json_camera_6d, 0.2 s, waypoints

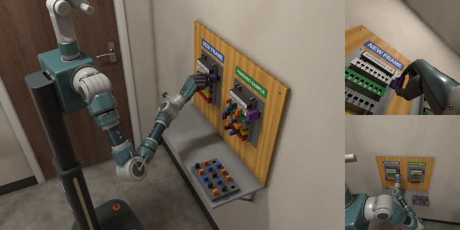R 155 -156 1396, 91 -24 34, 2 -80 -60, 20, tips 15 23 124, 15 70 126, 7 45 63, -10 43 56, -22 42 51. Base. Camera 1974, -3 -79 -62
{"arm": {"position": [0.155, -0.156, 1.396], "rotation": [-0.417, -0.550, 0.723, 0.019, -0.801, -0.598], "gripper": 0.020, "thumb": [0.015, 0.023, 0.124], "index": [0.015, 0.070, 0.126], "middle": [0.007, 0.045, 0.063], "ring": [-0.010, 0.043, 0.056], "little": [-0.022, 0.042, 0.051]}, "base": [0.000, 0.000, 0.000]}

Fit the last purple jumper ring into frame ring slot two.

{"arm": {"position": [0.160, -0.157, 1.398], "rotation": [-0.421, -0.545, 0.725, 0.007, -0.801, -0.598], "gripper": 0.005, "thumb": [0.016, 0.041, 0.120], "index": [0.017, 0.053, 0.121], "middle": [0.007, 0.045, 0.063], "ring": [-0.010, 0.043, 0.056], "little": [-0.022, 0.042, 0.050]}, "base": [0.000, 0.000, 0.000]}
